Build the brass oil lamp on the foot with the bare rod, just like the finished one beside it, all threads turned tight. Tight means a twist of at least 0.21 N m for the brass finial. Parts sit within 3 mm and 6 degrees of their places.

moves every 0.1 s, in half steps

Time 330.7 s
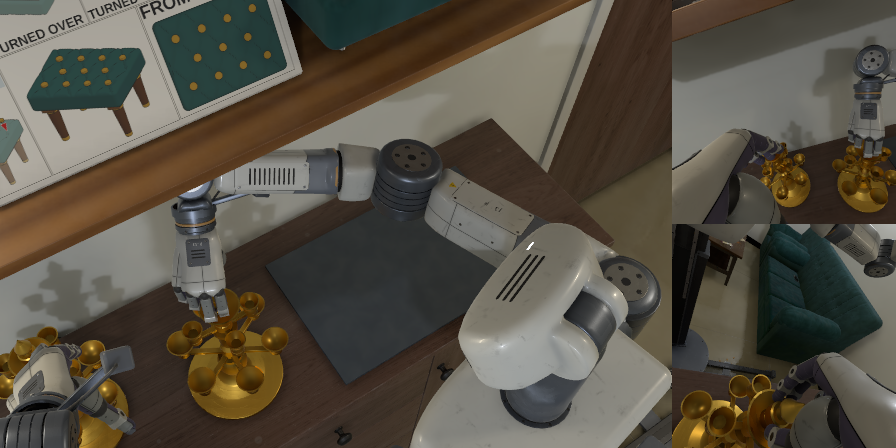C556 R454762393500600499516499401023t516527625i524565625m506565625r490540566l478539560e527724424 L432707333525594524569500427096t515512623i521394624m504394625r487393622l472396602e444721246

R500500500502502499500t500518495i499493498m499493497r500500497e502496499
R501500502503550501500l501500497e541500554
R501500502503588501500t500518495i499493498m500494498r500500497
R500500500501610502500t500511497i499496499m500496499r500500497l501500497
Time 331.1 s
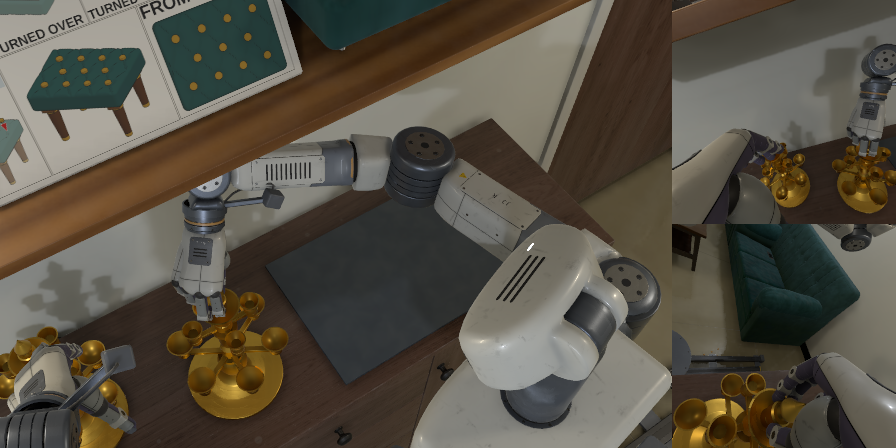C556 R454762393500600501479501402020t515529624i524564625m506565625r490540563l479539557e532724430 L432707333525594524569500427096t515512623i521394624m504394625r487393622l472396602e443722247

R498500501500616500500t501508498i499497499m501497499r500500497e583478576
R498500501498612501500r500500497l500500498 Le501498497
R498500501498606501500t501506498i499498499m500497499r500500497l500500498
R498500501499596503500t500505499r500501498l500501498
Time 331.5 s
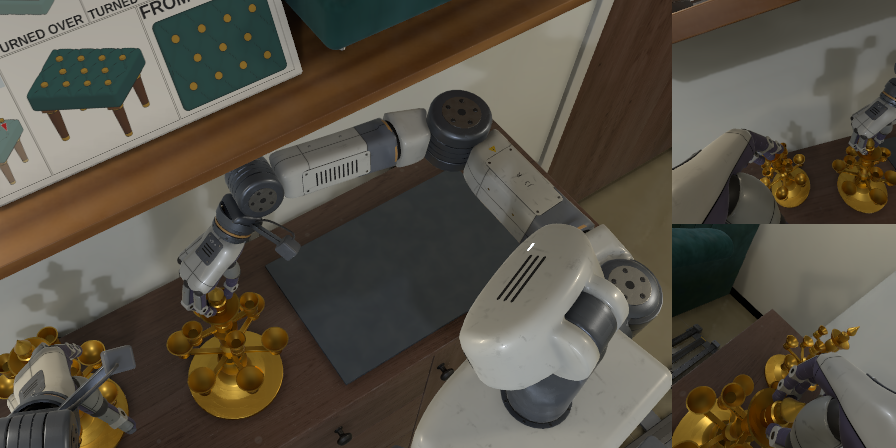C556 R454762393500600500419500441021t515529624i524565625m506565625r490540559l479539554e546716442 L432707333525594524569500427096t515512623i521394624m504394625r487393622l472396602e443722247

R498502501501592502500m500497499
R499500503500590500500t500508498i500496499l500501499e505450493
R498502501500592500500t501509498m500496499r499501499l500501499e489490490
R499502503500602500500e469516482
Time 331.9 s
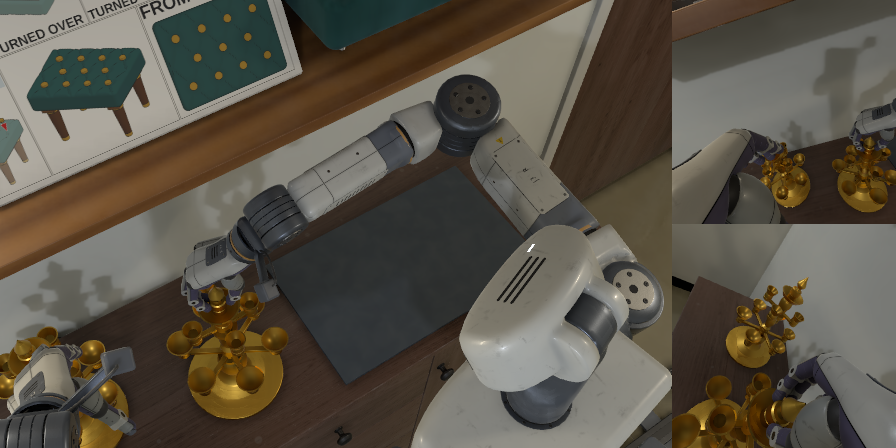C556 R454763392500600501400500497021t514529624i524564625m506565625r490541558l479541552e548708441 L432707333525594524569500427096t515512623i521394624m504394625r487393622l472396602e443722247

R499500503498612501500r500501498l500501499
R498500501500620500500i499495499l500501499
R498500501501622502500t501510497m500495498r500501499
R498500501503622501500t500507498i499496499m500497499r500501499
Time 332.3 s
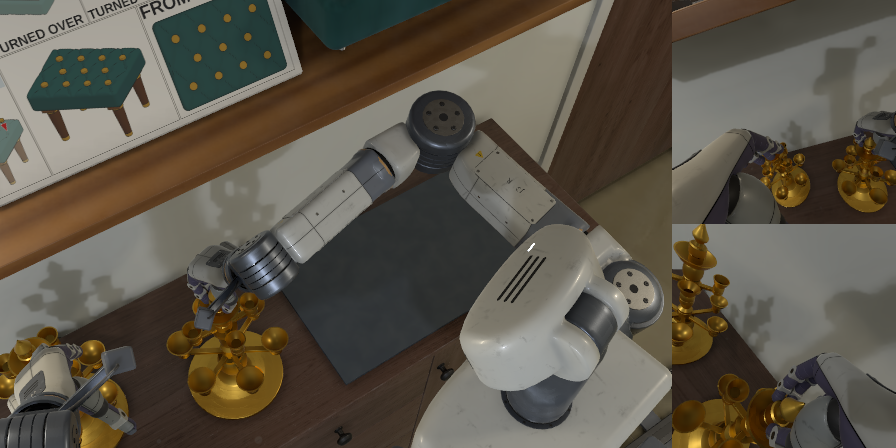C556 R454763392500600500428500570021t515529624i524564625m506565625r490542556l478542551e537707432 L432707333525594524569500427096t515512623i521394624m504394625r487393622l472396602e443722247

R499500503501616502500
R499500503500598500500t501509498
R501500502500574500500t502511498m500497499
R501498502499542498500t502512497i499496499m500496498
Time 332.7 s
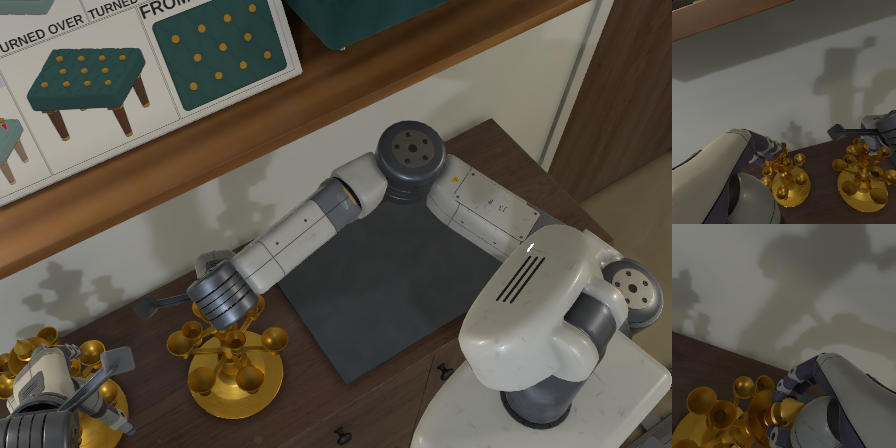C556 R454763392499600500480500598021t514528624i524564625m506565625r490543556l478542551e526709419 L432707333525594524569500427096t515512623i521394624m504394625r487393622l472396602e443722247

hold
Rt502507498i499497499m500498499
hold
Rt502509498m500497499
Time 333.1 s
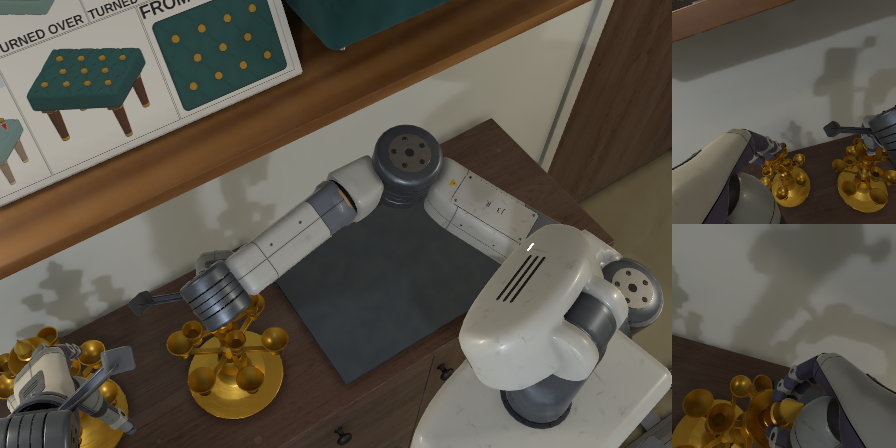C556 R454763393500600500484500599021t515528624i524564625m507564625r490543556l478542551e525709418 L432707333525594524569500427096t515512623i521394624m504394625r487393622l472396602e443722247

R501500502500488500500t501505499i499498500m500499500
R501500502500468500500t500501500i501500500m500501500
R501500502500440500500t500498500i500502500m500502500
R499500503500412500500t499496500i500504500m500504500
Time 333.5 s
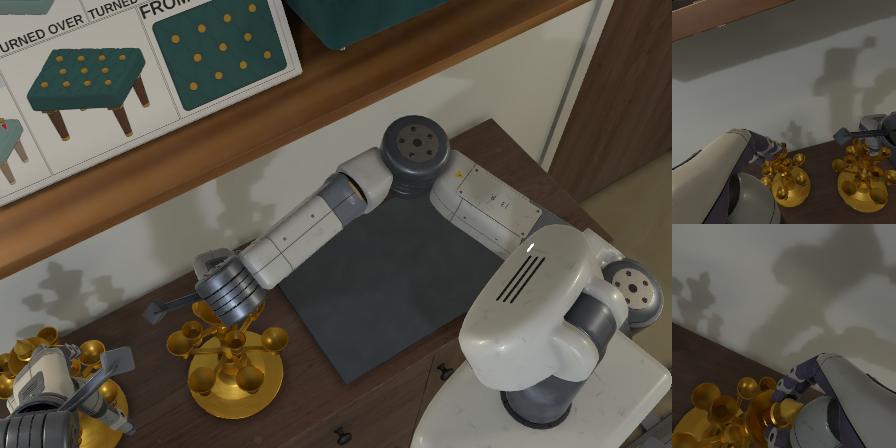C556 R454763393500600500465500594024t516526625i524565625m507566625r490543556l478542551e528709422 L432707333525594524569500427096t515512623i521394624m504394625r487393622l472396602e443722247

R501502502500394500500t499496500i500505500m500505500e565496575
R501502502500386500500i500503500
R502500499500384500500r500499502l500499501
R501500497497384499500i500501500r500499504l501498503
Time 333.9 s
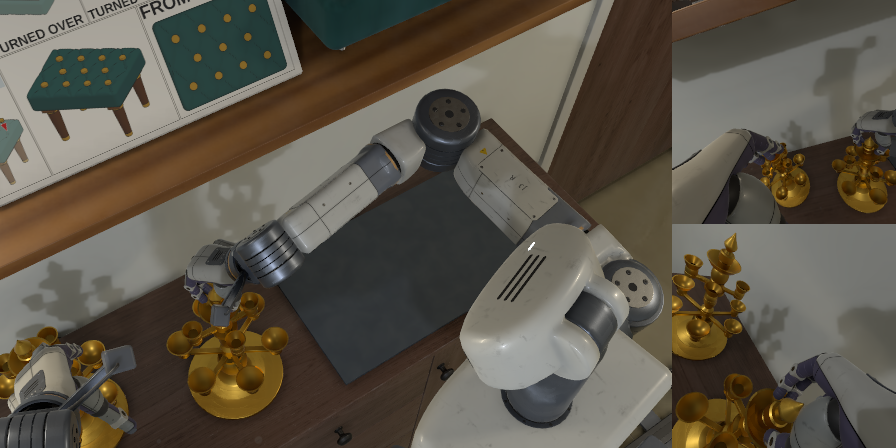C556 R454763393500600501407500538032t515523625i524569625m507570625r490542557l478541552e540710436 L432707333525594524569500427096t515512623i521394624m504394625r487393622l472396602e444721247

R501500497497388499500l501497504e551530547
R499500498498396501500r500499506l501499505e540518532
R497500499499402503500i500501501l500499504
R499500498498404501500r500499505l500500503
